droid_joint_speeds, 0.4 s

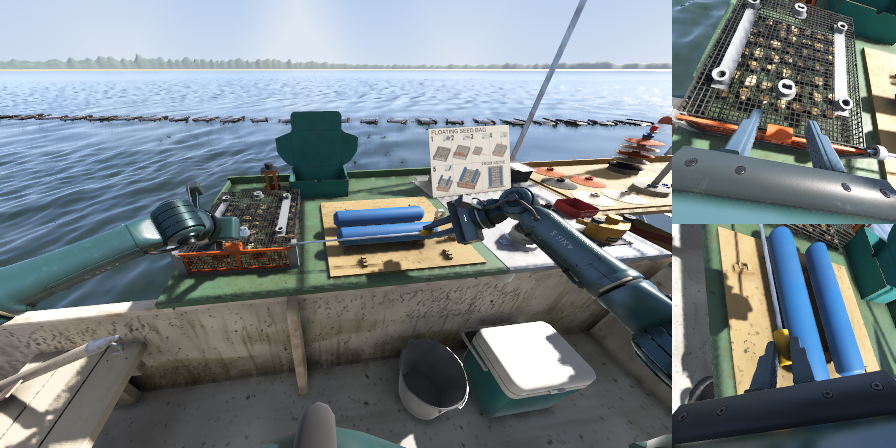R joints 49 50 -36 75 -85 67 -98, 604 -302 105, 45 60 -66, 81 3 58, 16. L joints 71 52 -73 107 -140 69 60, 593 236 132, 73 2 -68, 2 -100 0, 56. Torso joints 398. Base. Head -4 35. Camera 117 -6 483, 82 -6 -57, -7 -100 0

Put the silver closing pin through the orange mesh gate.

[0.25, -0.29, -0.26, -0.04, -0.17, 0.25, 0.58, 1.00, 0.00, 0.00, 0.00, 0.00, 0.00, 0.00, 0.00, 0.49, 0.000, 0.000, 0.000, 0.000, 0.00, 0.00]
